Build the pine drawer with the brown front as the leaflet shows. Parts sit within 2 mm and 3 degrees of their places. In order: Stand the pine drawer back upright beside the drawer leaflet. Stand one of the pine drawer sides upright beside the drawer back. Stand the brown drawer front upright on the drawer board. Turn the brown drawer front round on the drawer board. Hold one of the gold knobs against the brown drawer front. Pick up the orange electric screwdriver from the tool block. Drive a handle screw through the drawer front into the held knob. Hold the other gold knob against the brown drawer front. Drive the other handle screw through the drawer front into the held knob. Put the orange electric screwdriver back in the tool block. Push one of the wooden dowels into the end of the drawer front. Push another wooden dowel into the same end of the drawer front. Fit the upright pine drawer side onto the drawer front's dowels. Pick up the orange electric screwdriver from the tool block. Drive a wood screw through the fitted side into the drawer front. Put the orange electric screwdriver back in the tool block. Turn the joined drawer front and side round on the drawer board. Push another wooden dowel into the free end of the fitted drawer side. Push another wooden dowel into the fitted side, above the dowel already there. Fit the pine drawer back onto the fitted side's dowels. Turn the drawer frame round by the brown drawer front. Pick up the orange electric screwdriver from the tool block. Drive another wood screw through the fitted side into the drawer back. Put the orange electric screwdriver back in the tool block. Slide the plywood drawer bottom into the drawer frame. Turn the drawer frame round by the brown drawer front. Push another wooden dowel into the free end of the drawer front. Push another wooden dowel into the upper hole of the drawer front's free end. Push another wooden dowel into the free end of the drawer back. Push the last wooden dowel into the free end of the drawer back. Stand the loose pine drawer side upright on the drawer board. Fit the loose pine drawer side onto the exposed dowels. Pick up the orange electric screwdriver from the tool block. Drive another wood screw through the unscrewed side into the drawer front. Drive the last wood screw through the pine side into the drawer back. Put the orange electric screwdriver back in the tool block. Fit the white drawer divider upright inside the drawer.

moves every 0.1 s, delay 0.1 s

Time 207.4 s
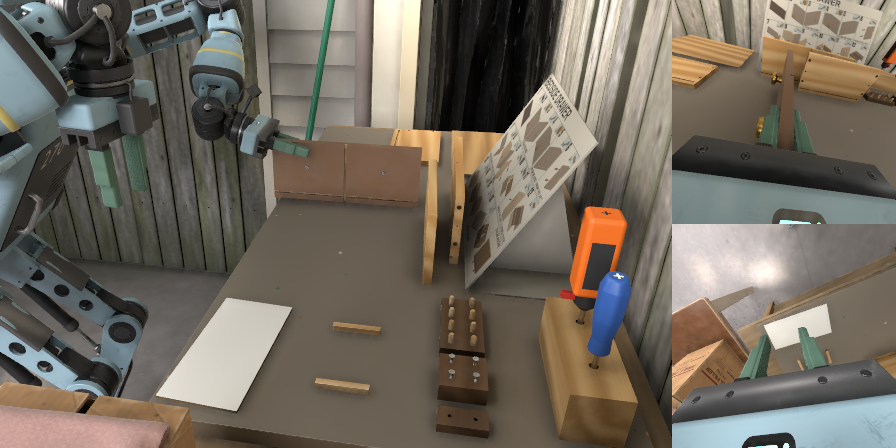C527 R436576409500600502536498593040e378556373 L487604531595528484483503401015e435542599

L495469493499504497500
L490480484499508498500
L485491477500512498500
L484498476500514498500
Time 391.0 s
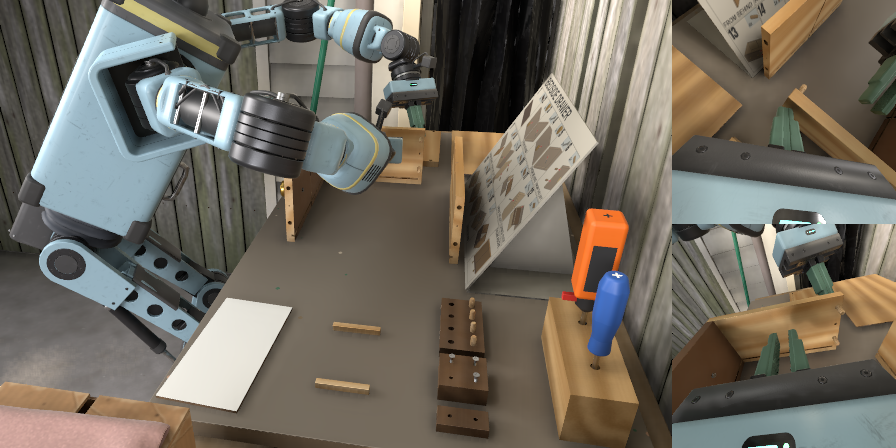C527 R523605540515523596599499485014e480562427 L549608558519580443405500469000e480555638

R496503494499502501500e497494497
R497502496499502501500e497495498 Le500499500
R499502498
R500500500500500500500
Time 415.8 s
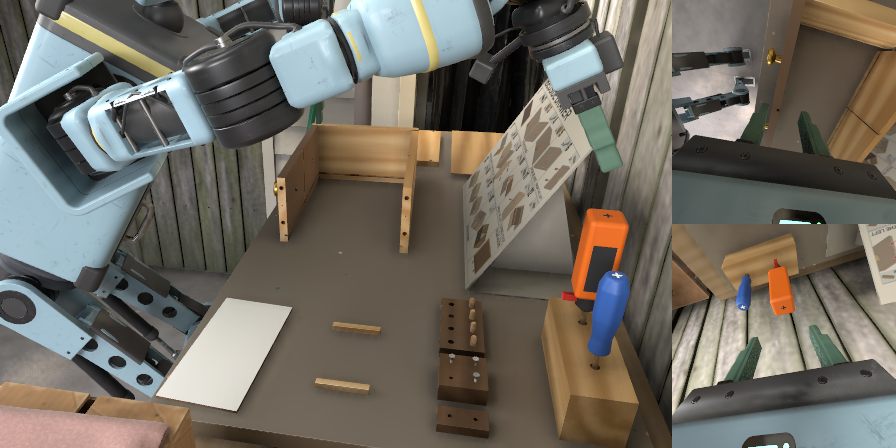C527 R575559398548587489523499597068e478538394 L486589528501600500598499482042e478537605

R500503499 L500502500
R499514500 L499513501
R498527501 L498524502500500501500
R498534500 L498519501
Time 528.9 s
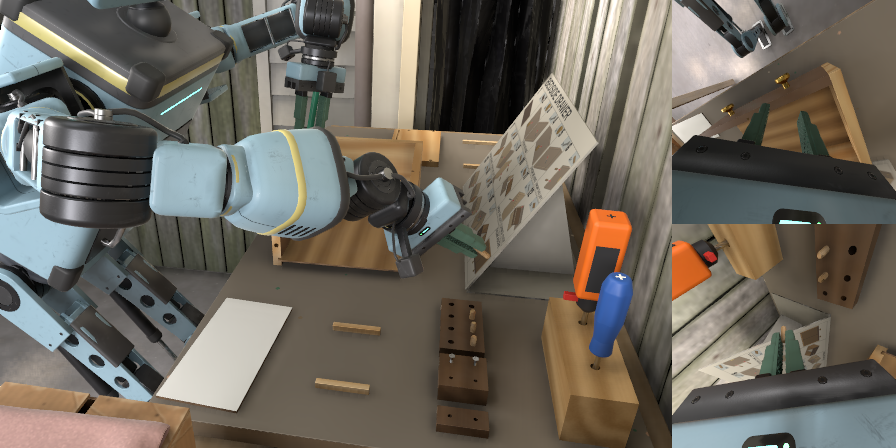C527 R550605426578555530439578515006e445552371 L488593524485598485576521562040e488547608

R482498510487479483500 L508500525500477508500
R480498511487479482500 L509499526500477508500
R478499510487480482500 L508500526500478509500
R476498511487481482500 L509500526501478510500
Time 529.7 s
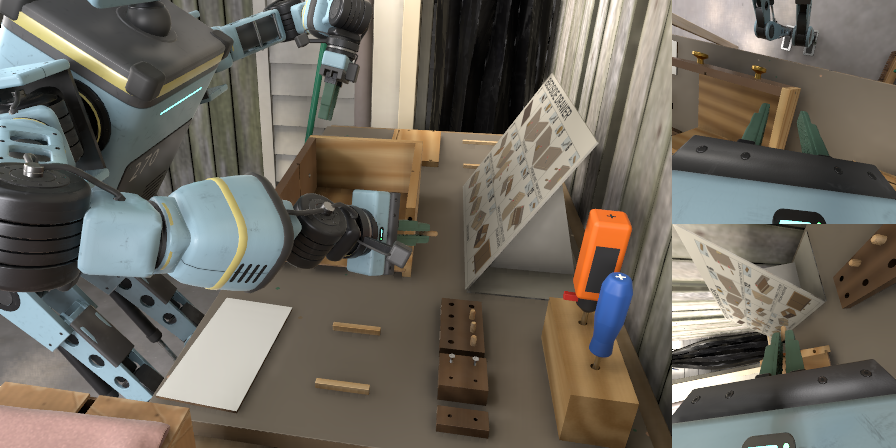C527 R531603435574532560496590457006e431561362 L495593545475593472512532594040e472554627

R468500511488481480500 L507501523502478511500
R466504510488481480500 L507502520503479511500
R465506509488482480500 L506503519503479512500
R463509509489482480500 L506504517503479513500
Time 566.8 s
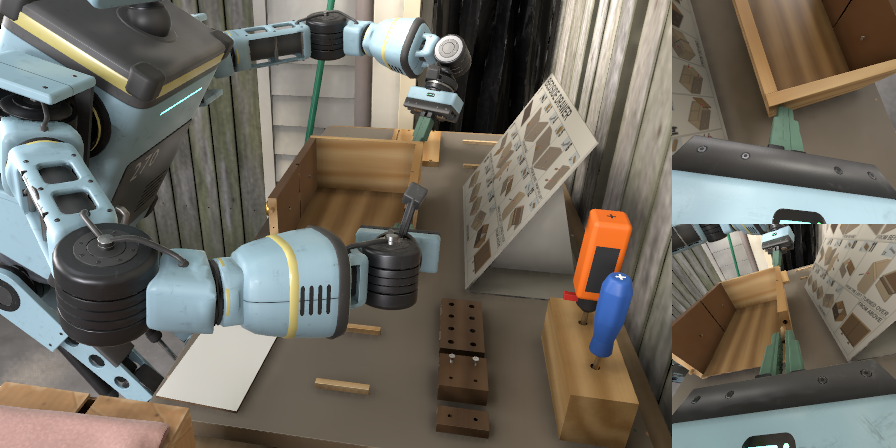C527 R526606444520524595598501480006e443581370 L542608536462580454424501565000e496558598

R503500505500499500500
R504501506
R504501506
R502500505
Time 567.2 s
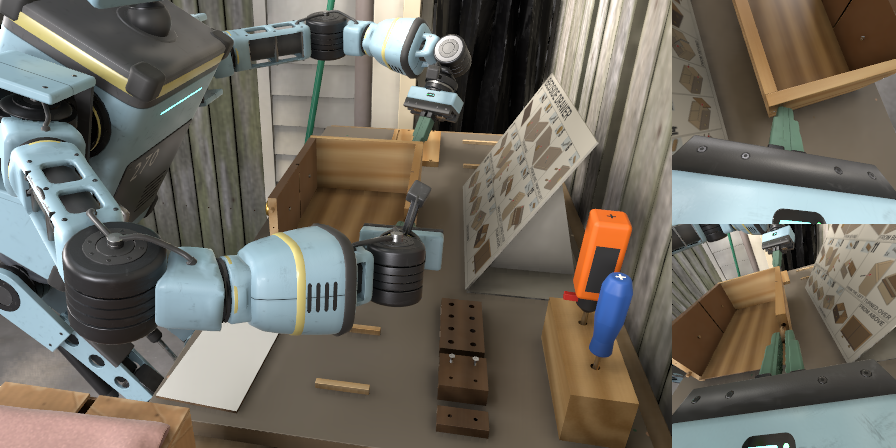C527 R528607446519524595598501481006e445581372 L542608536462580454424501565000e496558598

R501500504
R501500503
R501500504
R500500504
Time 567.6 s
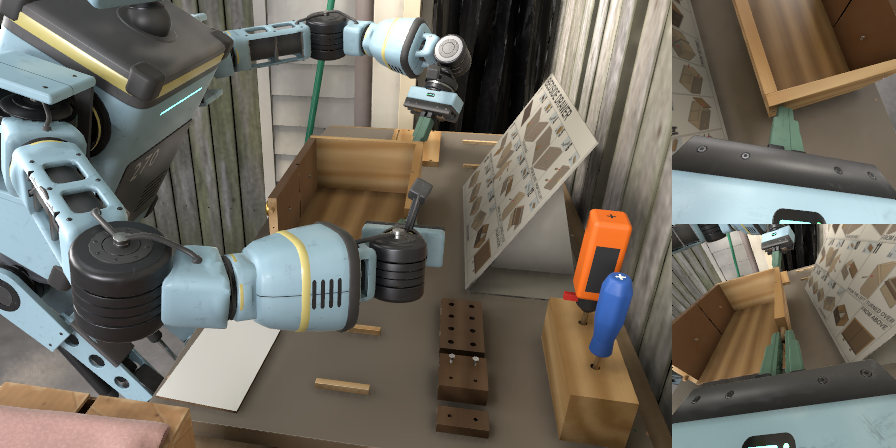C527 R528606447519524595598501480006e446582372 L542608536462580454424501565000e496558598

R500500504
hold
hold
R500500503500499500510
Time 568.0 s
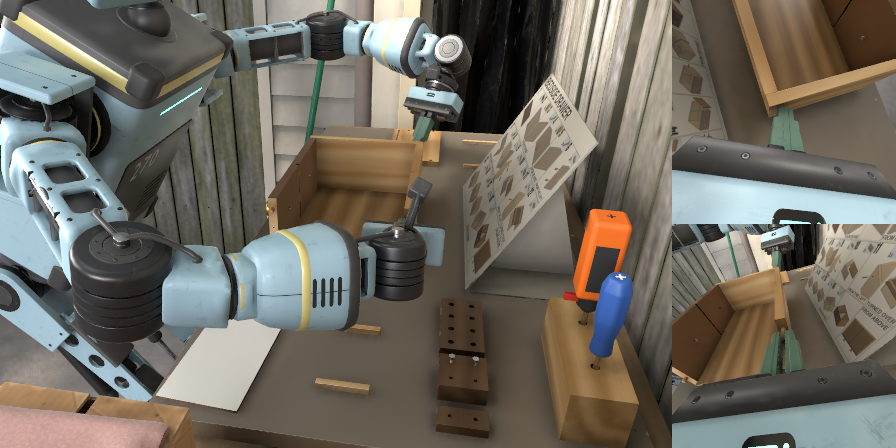C527 R528606448519524595598501480006e446581372 L542608536462580454424501565000e496558598

R500501503500499500508
hold
hold
R500500496
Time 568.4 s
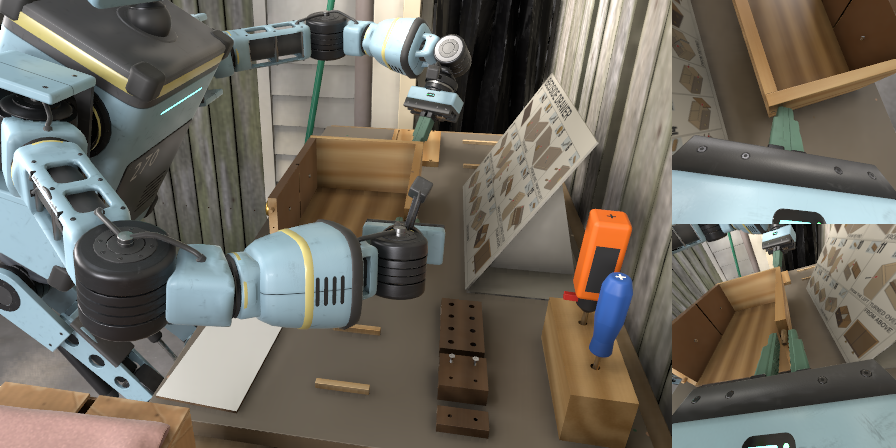C527 R528607449518524595598501481014e447582373 L542608536462580454424501565000e496558598

R499500492
R498500488
R497500487
R498500490
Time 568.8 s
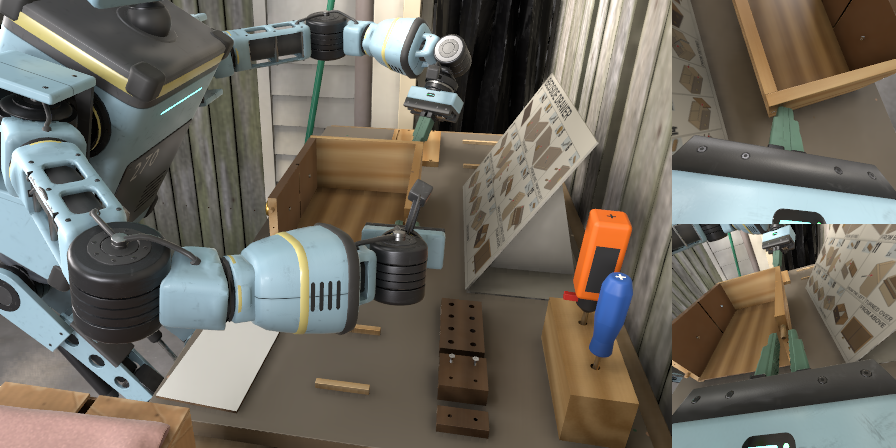C527 R528606445518524595598501481014e445582372 L542608536462580454424501565000e496558598

R499500495
R496500500
R492500502
R491500504
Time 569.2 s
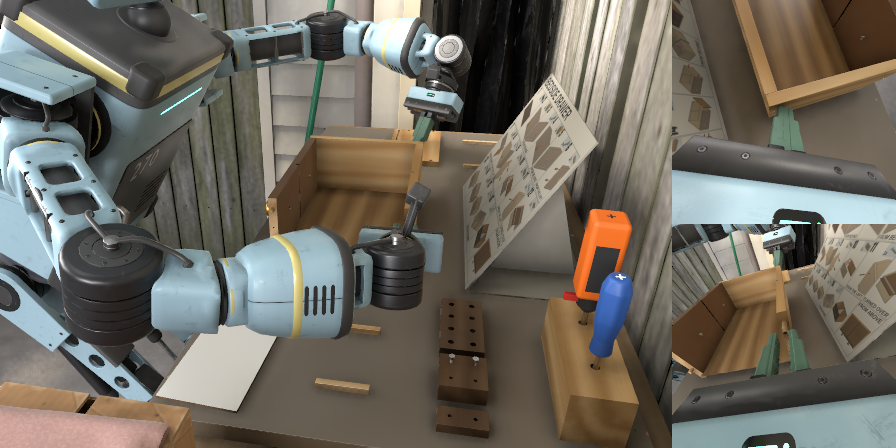C527 R526606444518524595598501481014e444582371 L542608536462580454424501565000e496558598

R496500504
R499500505e501497500
R501500507e502497501 L499500497
R501500507e503499502
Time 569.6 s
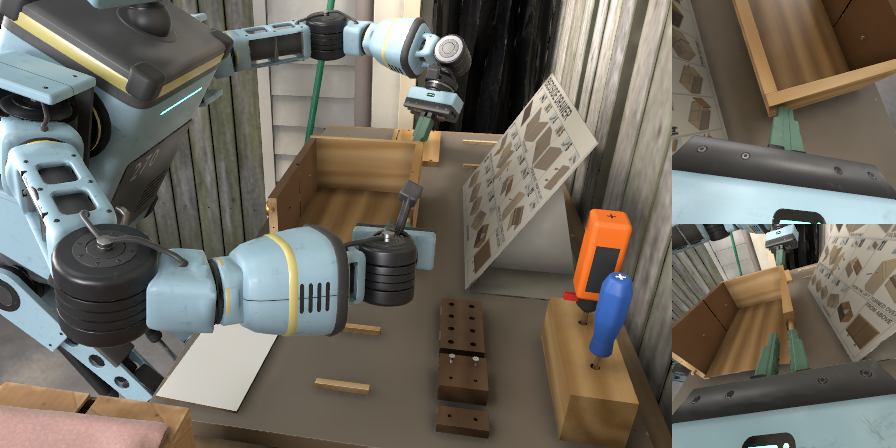C527 R525606446518524595598501481014e443581370 L542608536462580454424501565000e496558598

R500499508501499500500e504501503 L499500495
R500500511 L498500494
R500500513 L498500493498500500500
R500500514500498500500 L498500492
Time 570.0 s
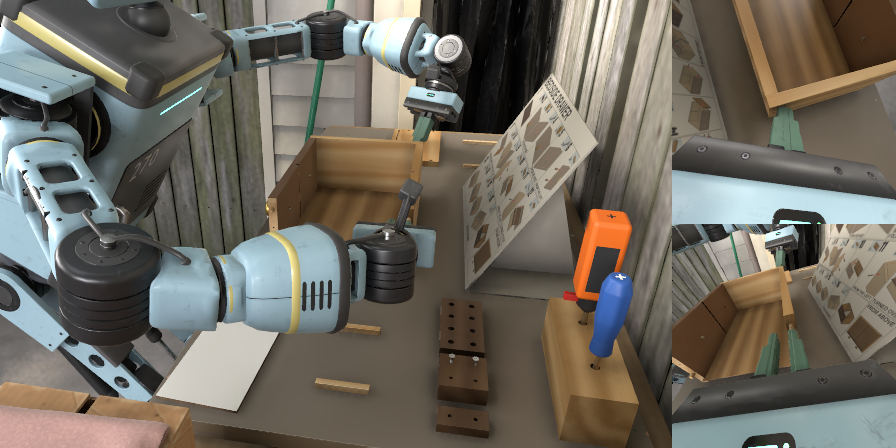C527 R525606447519524595598501481014e443581371 L542608536462580454423500564000e496558598

R500500516 L498500490497501501500
R500500517501497500500 L497500489
R500500519 L497499487
R500500521 L497499486
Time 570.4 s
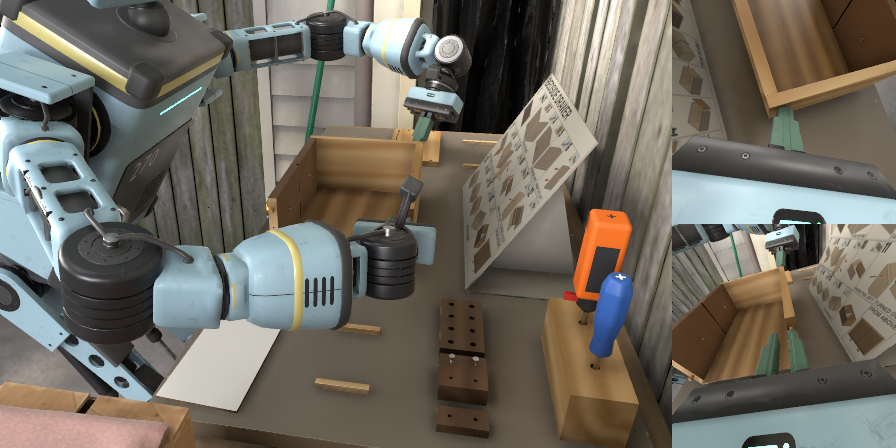C527 R525606449518524595598501481014e444581371 L542608536461580454424500564000e496559598

R499500523 L496499484496501500500
R499500524502496500500 L496499482
R499501526 L495499480
R499501526 L495499479495500501500
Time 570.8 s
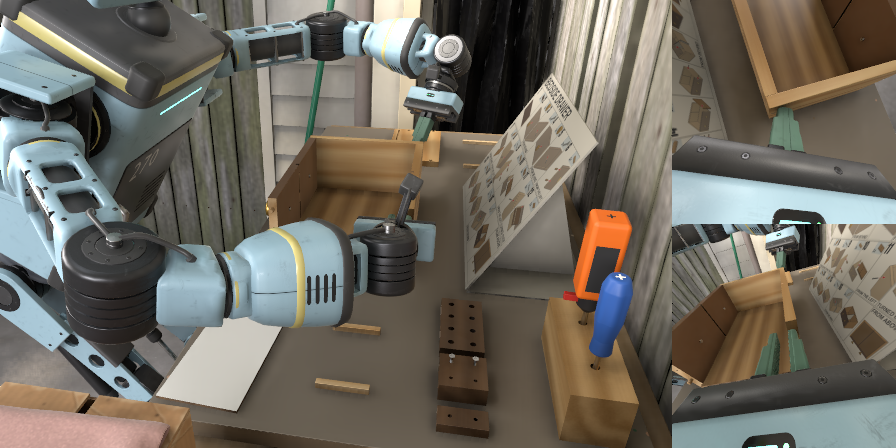C527 R525606450518524595598501481014e444581371 L542608536462580454424501565000e496559598

hold
hold
hold
R500502510500498500500 L497500490498501500500
R500503498500500500500 L500500499500501500500
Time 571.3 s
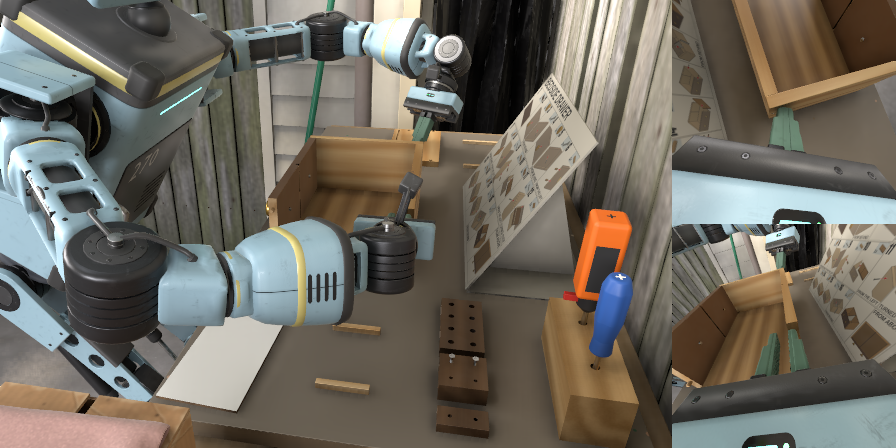C527 R525606451519524595598501481014e445581372 L542608535461580454423500564000e496559598

R500504491 L501500508499499500500
R499504487500499500500 L503497515
R499500491 L504488519
L503480517
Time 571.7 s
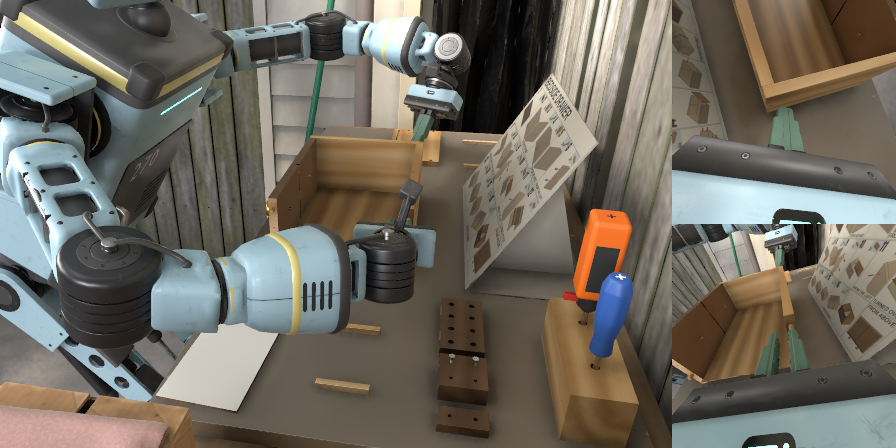C527 R525607447519524595598500481014e443582371 L543607540462580454423501564000e495559600

L502485510
hold
L500500500
hold
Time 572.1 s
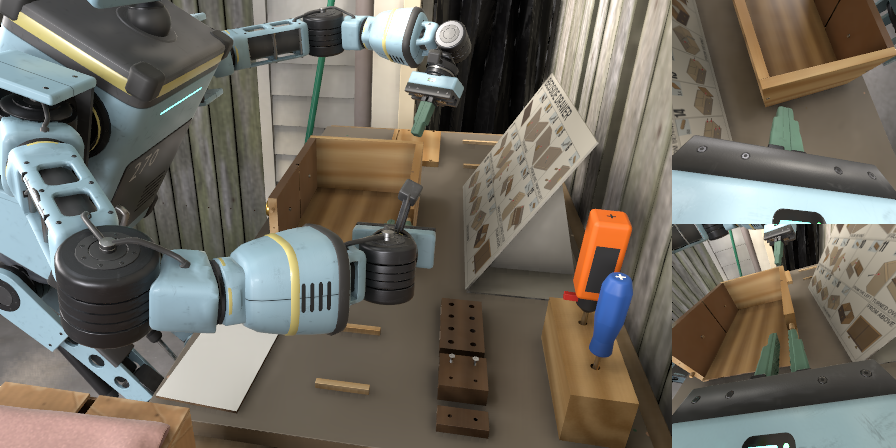C527 R525607447518524595598500481014e443582371 L544602543462580453423501564000e495557601

hold
R500499501
R501499502500501501500
R501499504500501503500
R501499505500501504500
R502498507501501505500
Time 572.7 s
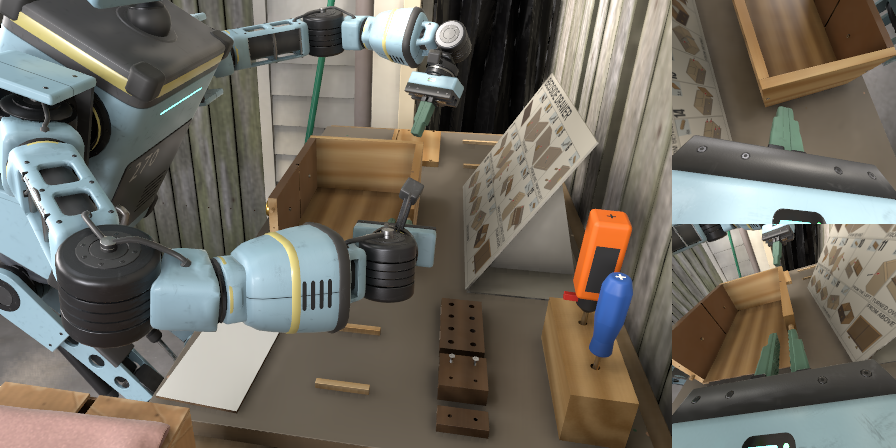C527 R525606448519524595598502480014e443581371 L544602543462580453423501564000e495557601

R503497510501501506500
R504496512501502508500
R504496514501502509500
R503496517502502511500
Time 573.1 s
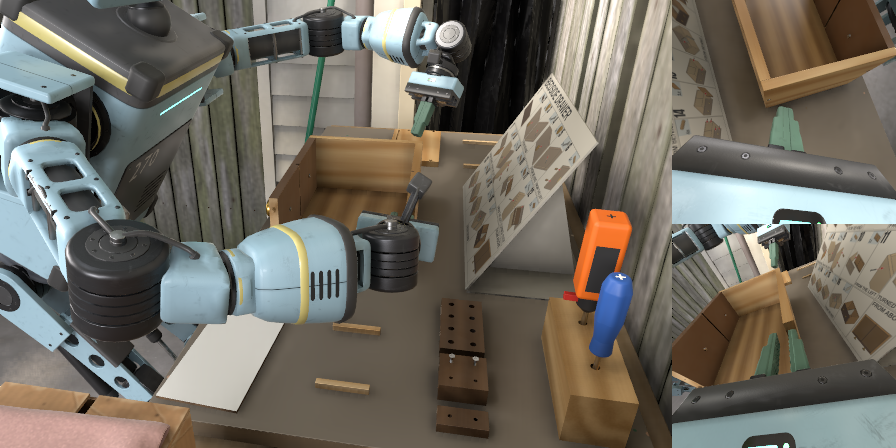C527 R527605451519525595597512478014e446580372 L544602543462580453423501564000e495557601

R503495519502503512500
R503493521502503513500
R504492521503504514500
R506489521505505517500e508498507
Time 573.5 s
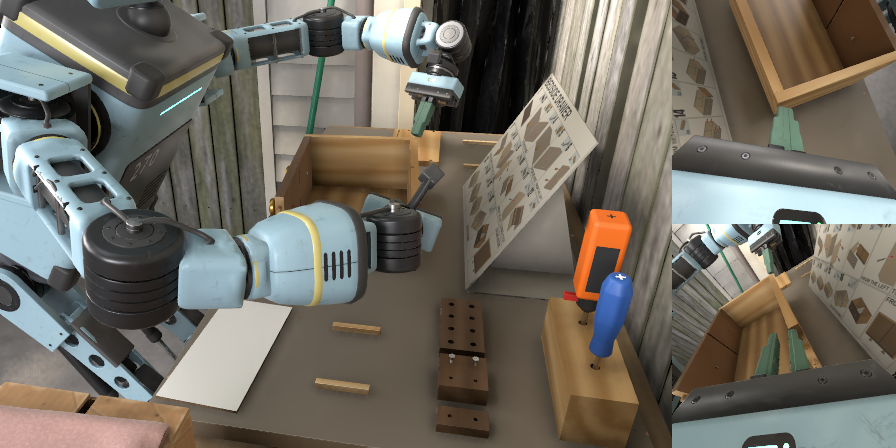C527 R528603458518525595592529475014e449578375 L544602543462580453423501564000e495557601

R508483518510508520500
R511475512515511524500
R515471503519514526500e500497499
R518470495522515527500e497497497 Le500496500
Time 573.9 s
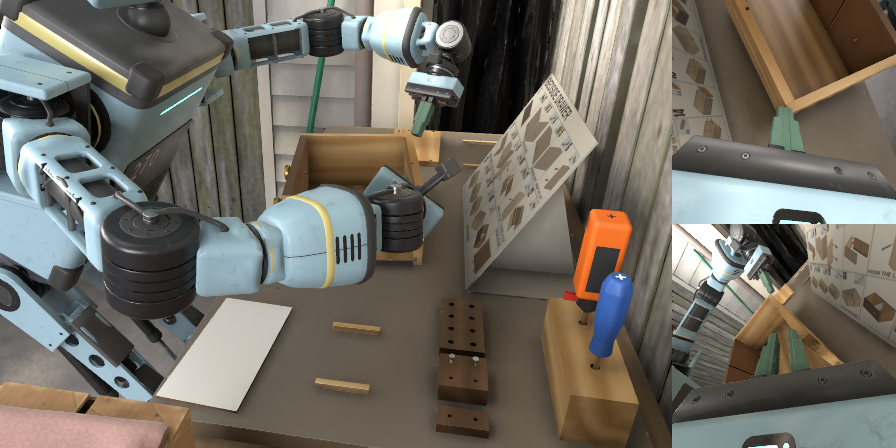C527 R532596466523518596576558471014e452578377 L544602543462580453423501564000e494557601

R520472489523514528500e497498497
R521473486524514529500e497499497
R521476484525514530500e496499496
R521478482527513532500e496499496
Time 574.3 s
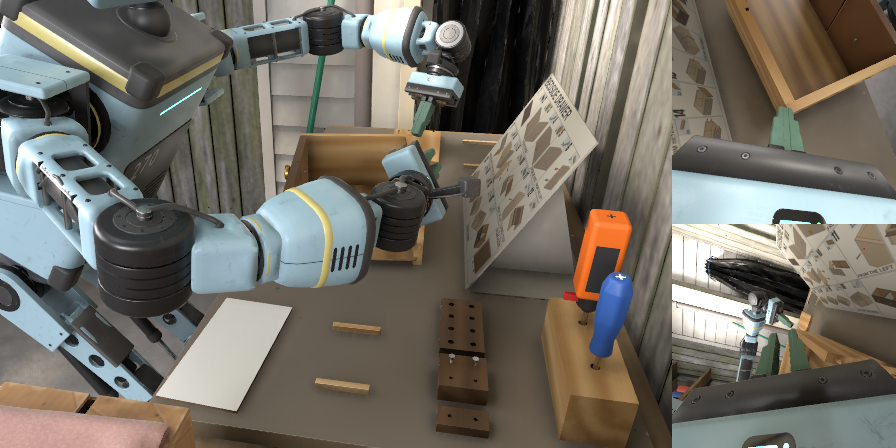C527 R540584462540499592539591484014e451576376 L543602543462580453423501564000e494556601

R522482480528512533500e495500496
R522486478528511534500e495499496
R521491476529510534500e495498496
R519496476530510535500e495499496
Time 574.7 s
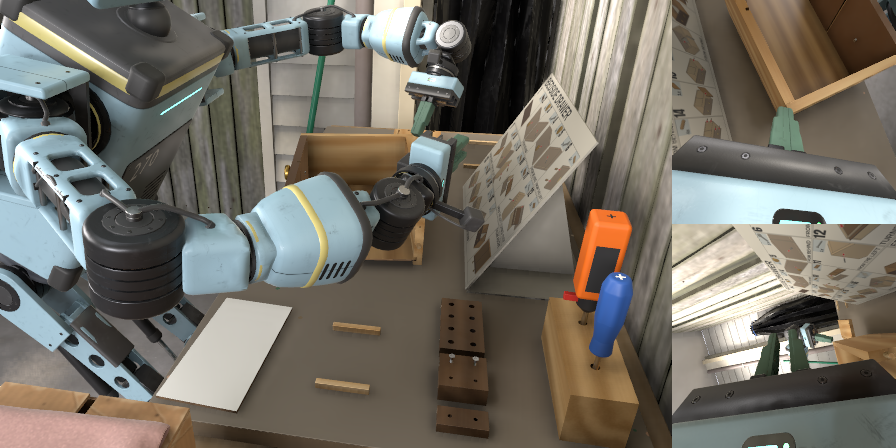C527 R550576453559488579491597522014e449576374 L544602543462580453423501564000e494556601

R517500476531509536500e495499496
R515504477532508536500e495498496
R513508478532508536500e497498497
R509512481532507536500e495499496
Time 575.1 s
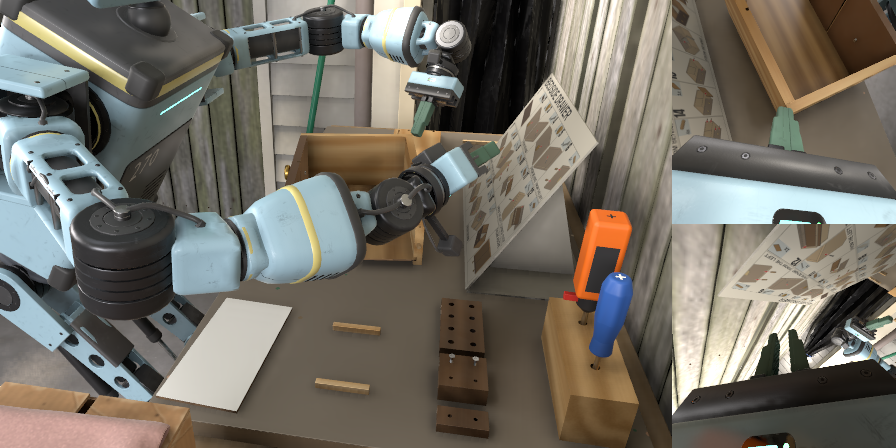C527 R557575443576490564454561564014e448575373 L543602543462580453423501564000e494556601

R506514483532507535500e495499496
R503516486532506535500
R499518490533506536500
R497520492534506538500e495503497
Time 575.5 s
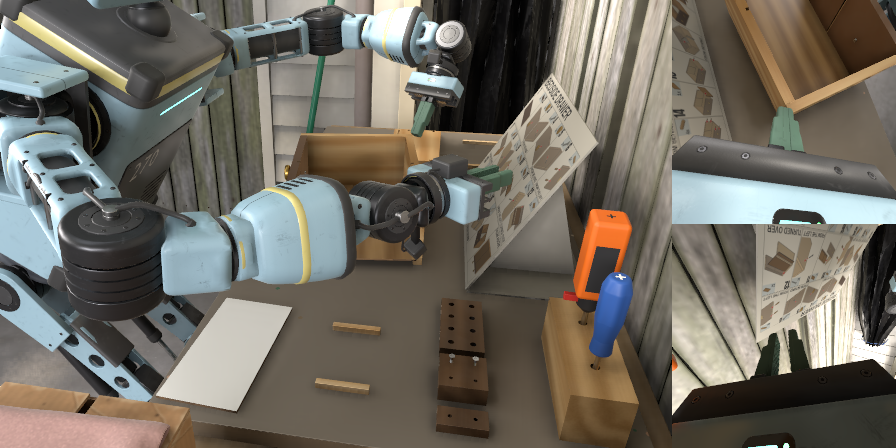C527 R560582436584504554446496584014e446573371 L543602543462580453423501564000e494556601

R495526494536506541500
R493524497537507542500
R489526502535507542500
R487520504534506540500e500507501
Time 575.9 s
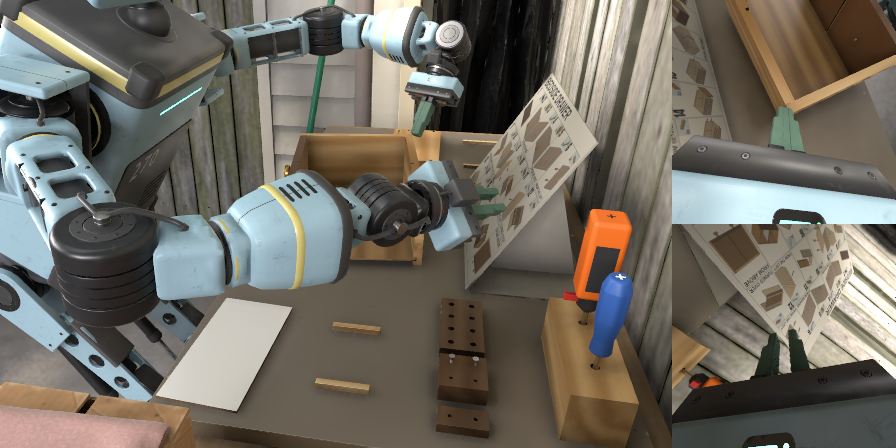C527 R557592433581524554477428566014e444575370 L543602543462580453423501564000e494556601

R484517507532505539500e499511501
R481514510530504538500e498511501
R480509511528504536500e499508501
R479505512526503534500e499507501
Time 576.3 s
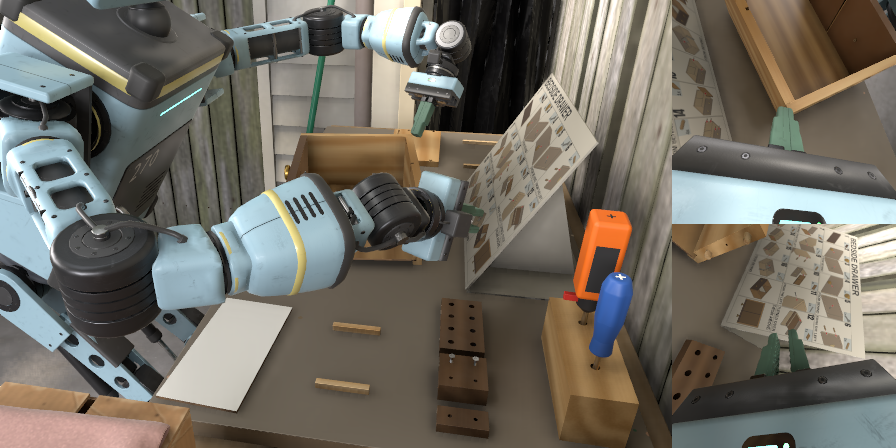C527 R551599436566539564531408523014e444579371 L543602543462580453423501564000e494556601

R477503512525501533500e499508501
R478498511523500531500e499507501
R478496510520500529500e500506501
R479493509518499527500e499506501
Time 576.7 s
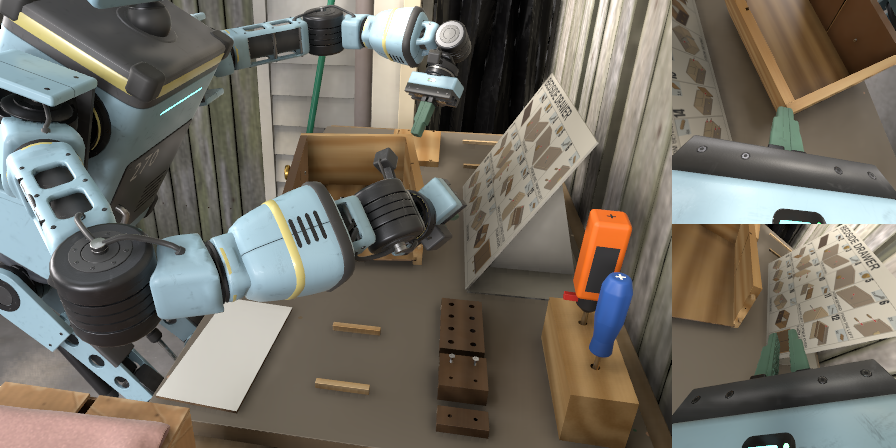C527 R541600441548540578572432490014e443582371 L543602543462580453423501564000e494556601

R480493508517498525500
R482491507515498522500
R484491506513497520500
R485491504511497517500
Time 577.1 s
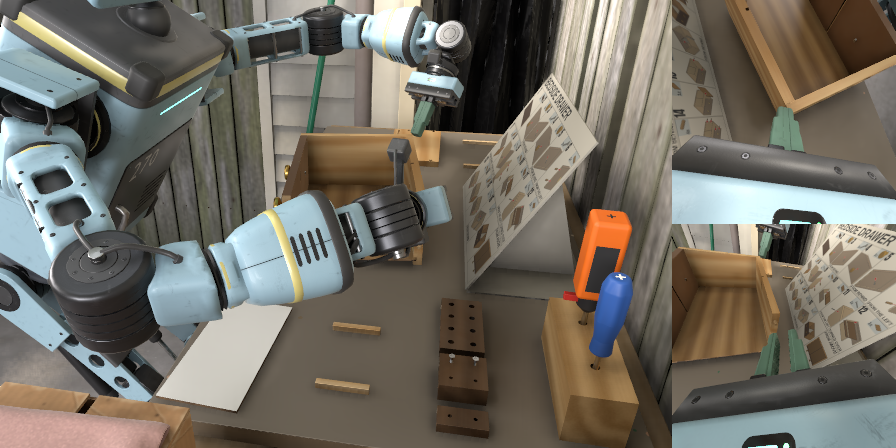C527 R533597445533534588592467479014e443584371 L544602543462580453423501564000e494556601

R487492503509497514500e499505501
R489492502507498512500e500505501
R492494502506498510500
R494496501505498507500
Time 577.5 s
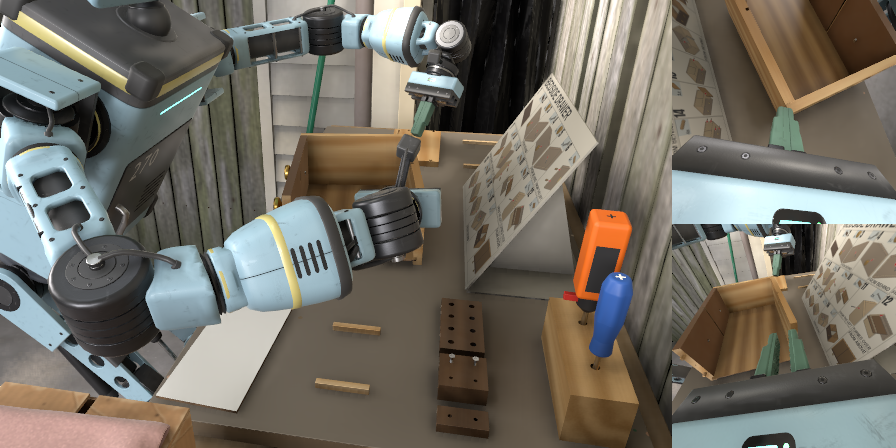C527 R527593446522527594597492479014e442585371 L543602543462580453423501564000e494556601

R496496500503499504500
R498498500501499502500
R499499500
hold
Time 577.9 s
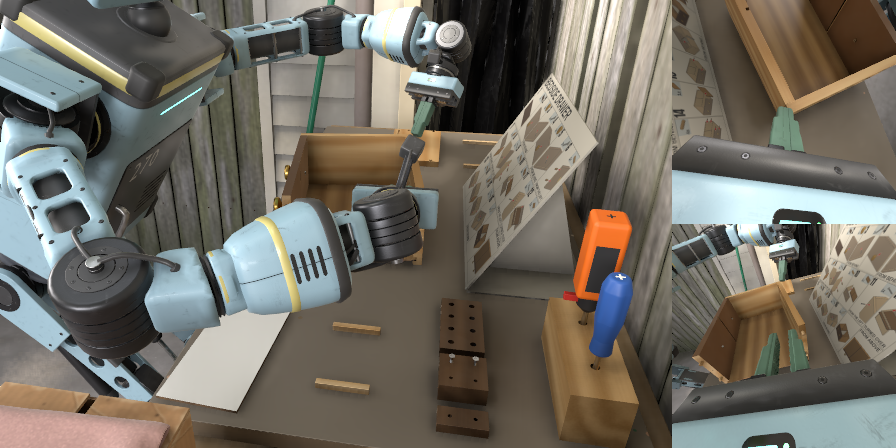C527 R525591447518524595598500481014e442586371 L543602543462580453423501564000e494556601

hold
R503500505497495489486 L501502500498510494500
R505499511493489478500 L502504500495520488500
R506499514492486474500 L502505500493525486500
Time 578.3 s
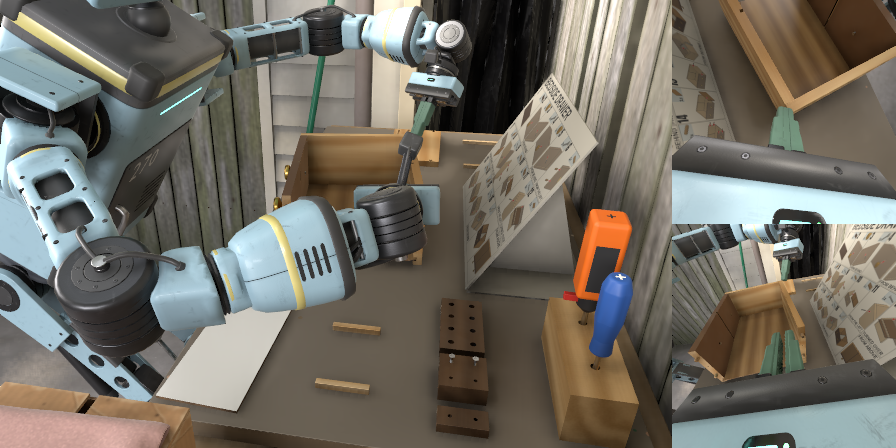C527 R525591448516525595598489487000e443586372 L544602543462581455430507571000e495556601

R506499513492485473500 L503507501493525486500
R506500513492485473500 L503509501494525486500
R506499513493485473500 L504511501494525486500e501501497
R507499512493485474500 L504512501494526487500
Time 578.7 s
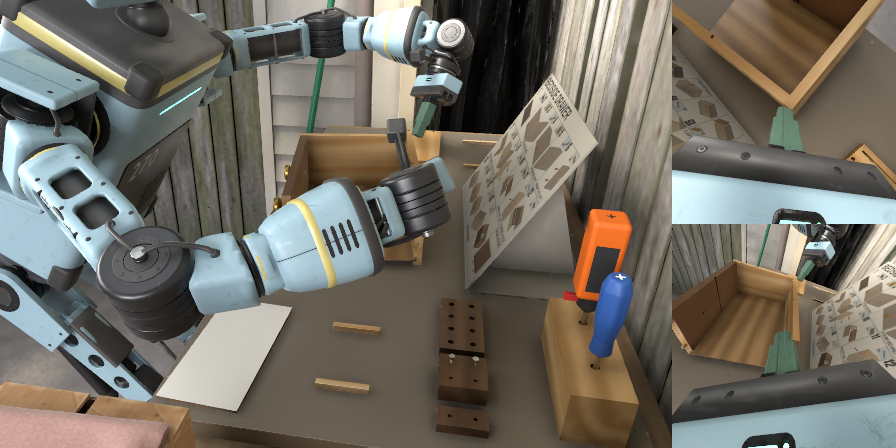C527 R528591454506532594586451511000e452587379 L544602543462584460464527589000e496558599

R507499512493485474500 L504513501494526487500
R505498512493484474500 L503506499493526487500
R503497512494483474500e516490515 L502502500494526487500
R503497512494482475500 L502502500494526488500
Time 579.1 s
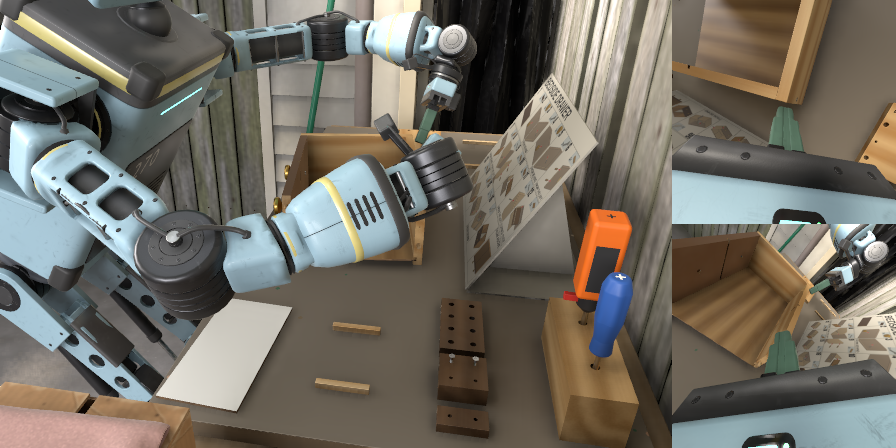C527 R530590459499541591556425535000e459585386 L546606543464587466506539592000e497559597

R504498511494482475500 L503503500494526489500
R504498510495482476500 L503503500494527489500e502500496
R504497510495481476500 L503502500494527490500
R503496510495480476500 L503501500494527490500
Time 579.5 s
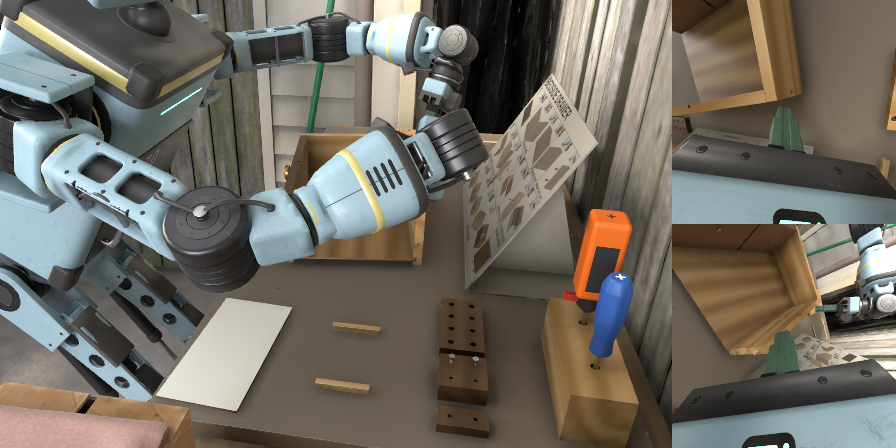C527 R532589463491550586514415551000e465581393 L547607543466590472547542577000e497560595

R503495510495480476500 L503502500494527490500
R502496509495479477500 L503502500494527491500e500498497
R502495508495479478500 L503501500495527491500
R502495508496478478500 L503500500495528491500
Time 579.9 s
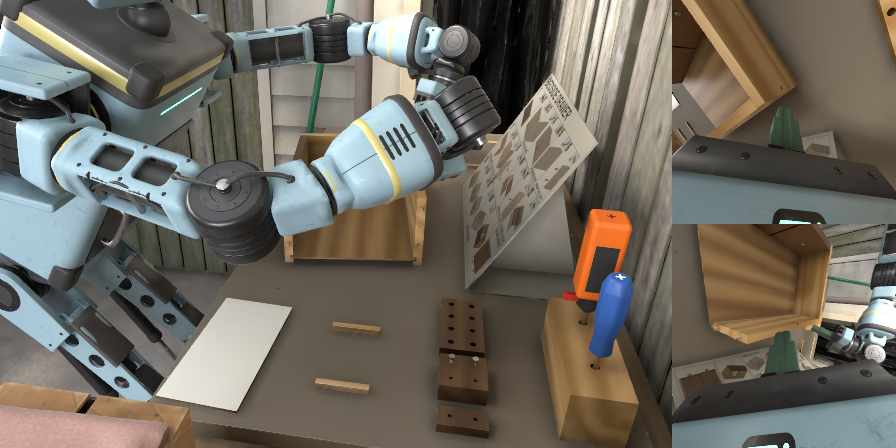C527 R533587468485561578468422554000e471576400 L548608543468592477578539548000e498560594

R502494508496477479500 L503500500495528492500
R502494507496477479500 L503500500495528493500
R502493507496477480500 L503500500495528493500
R501492506496476481500e507480517 L503501500495528493500
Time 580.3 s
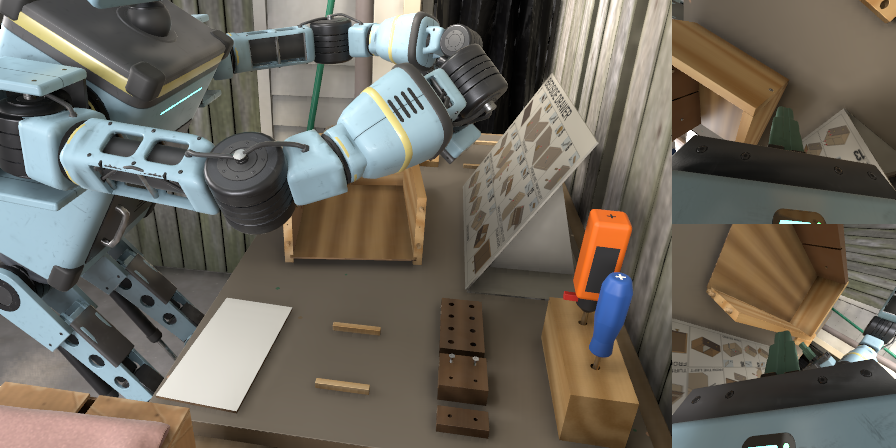C527 R534585471481571568430442541000e475570408 L549608543470594482595531508000e499560591

R501492506495475481500 L503501500496528493500e501497496
R501491505495474482500 L503500500496528493500
R500490505496474483500 L504500499496528494500
R500490505496474484500 L504502500496529495500
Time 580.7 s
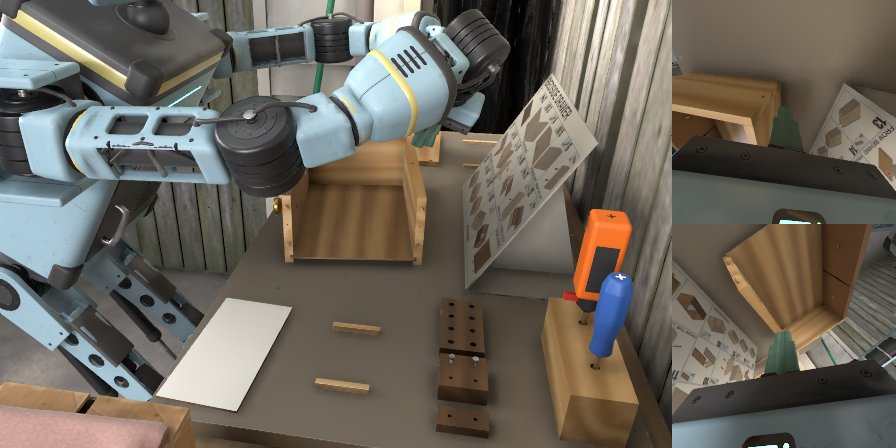C527 R534581473478580556407466513000e478562416 L551608543474596488592521467000e500559590

R500489504496473484500 L503500500496529495500
R499488504495473485500 L503500500496528495500
R499487504495472486500 L503500500496528495500e501497498
R499486504495472487500 L504500500497529496500
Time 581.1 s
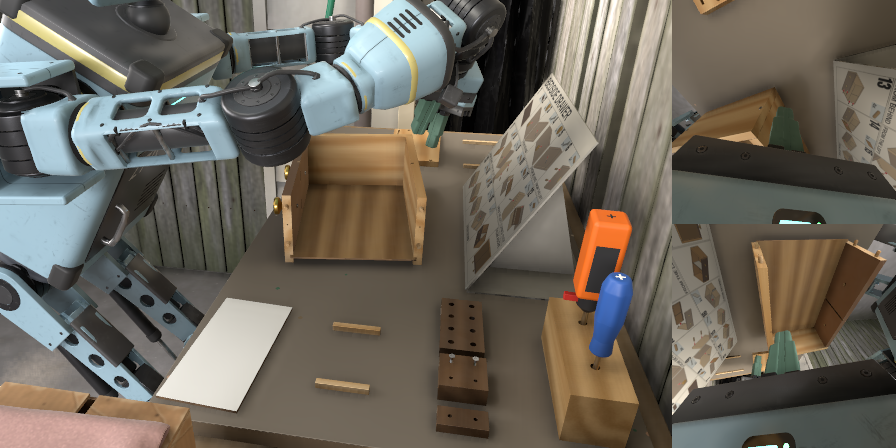C527 R534576475479589541404488476000e479555424 L552608543476597493571512430000e500560588

R498486503495472488500 L504500500497529496500
R497484502495471489500 L504500499497529496500
R496484502494470491500e496478522 L503502499497529497500
R496483503494470491500e495474520 L503504499498529498500
